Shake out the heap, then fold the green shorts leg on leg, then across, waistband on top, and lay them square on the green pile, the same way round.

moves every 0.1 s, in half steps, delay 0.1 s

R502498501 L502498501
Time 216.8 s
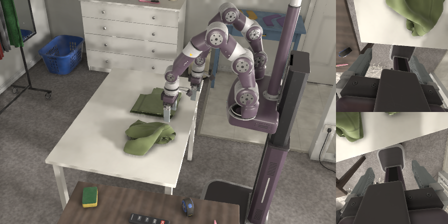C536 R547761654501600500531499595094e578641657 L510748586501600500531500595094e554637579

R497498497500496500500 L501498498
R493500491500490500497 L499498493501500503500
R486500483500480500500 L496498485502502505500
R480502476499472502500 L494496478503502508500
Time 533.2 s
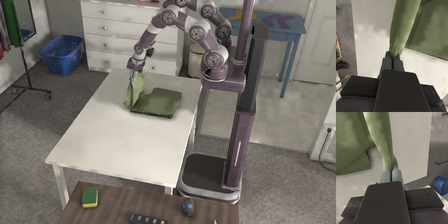C536 R466760737474597501406474522008e524649735 L455760689476597510595526481009e509649666

R550504489499500491500 L550504489497502492500
R548506490498500490500 L548506490497500492500
R548514490498500490500 L548512490497500492500
R546518489499500491500 L546518489497500492500
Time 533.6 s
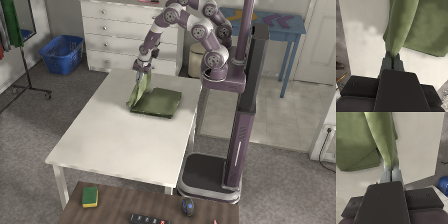C536 R476761735480598501404480522008e526646734 L465761686481598508596520480009e512647666

R544520488499500491500 L543522490497500492500
R541522489499500493500 L541524489497500492500
R539528491499500493500 L539526491499502493500
R538530492 L538530492498502495500
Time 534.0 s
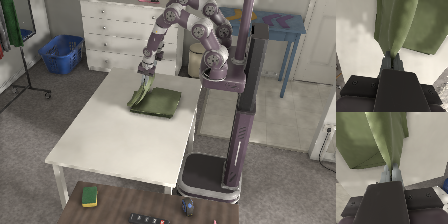C536 R485766733485599500403485522008e526647733 L474766684486599506597514479009e512648667

R536532492500500496500 L538532492498500495500
R536530492499500493500 L536532492498500495500
R536530492499500493500 L534530491498500495500
R536532492501500494500 L535530493498500495500
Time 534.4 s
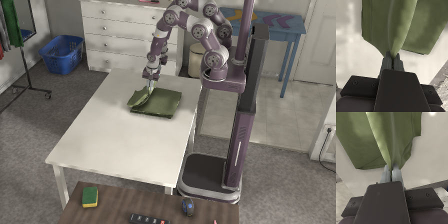C536 R492773731489599500403489522008e525651732 L481773683490599505597510478009e511651669

R536532492500500496500 L535532493498500495500
R534530493500500496500 L534530493
R528524495500500496500 L529524493499500497500
R519518495 L521518496499500497500
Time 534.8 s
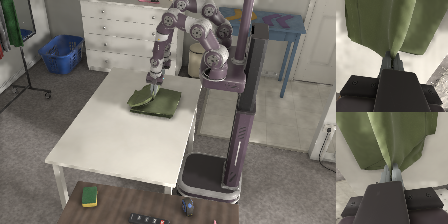C536 R499780730493600500403493521008e523655731 L488780681494600503597507478009e510655670

R511508496
hold
hold
L503498499
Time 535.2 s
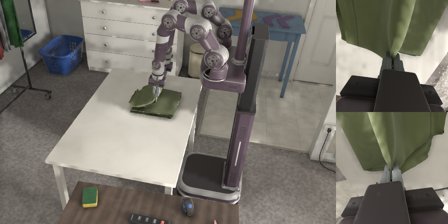C536 R501783729494600500402494521008e522657730 L491782681495600503597506478009e510657671

hold
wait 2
R504498502 L504498502
hold
hold
